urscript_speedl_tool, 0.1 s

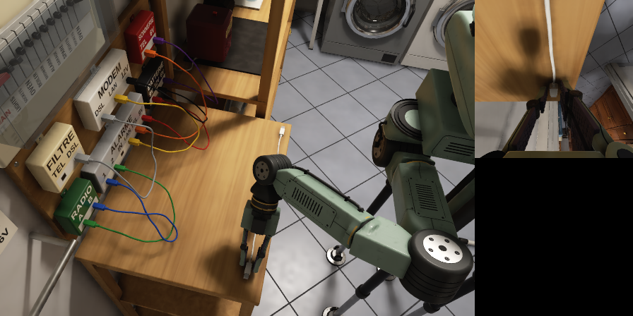R 82 845 328, -15 82 -56, 97 0 -25, 23. Base. Camera 873, 5 79 61, 100 -6 0

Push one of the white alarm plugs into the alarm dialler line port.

speedl(in_tool([0.002, -0.007, 0.001, 0.00, 0.00, 0.00]), a=5)
rq_move(255)
set_base([0.000, 0.000, 0.00])
